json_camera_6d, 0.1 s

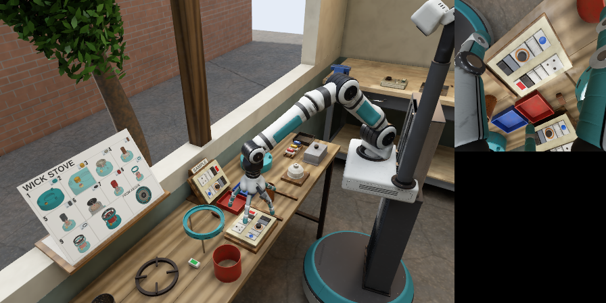R 103 211 1297, 3 84 55, -82 -29 50, 158, tips 0 -90 146, 112 -36 129, 53 73 146, -53 73 147, -113 -37 129. Base. Camera 1056, -5 -84 -54
{"arm": {"position": [0.103, 0.211, 1.297], "rotation": [-0.575, 0.466, -0.672, -0.817, -0.293, 0.496], "gripper": 0.158, "thumb": [0.000, -0.090, 0.146], "index": [0.112, -0.036, 0.129], "middle": [0.053, 0.073, 0.146], "ring": [-0.053, 0.073, 0.147], "little": [-0.113, -0.037, 0.129]}, "base": [0.000, 0.000, 0.000]}

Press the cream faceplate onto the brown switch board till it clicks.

{"done": true}
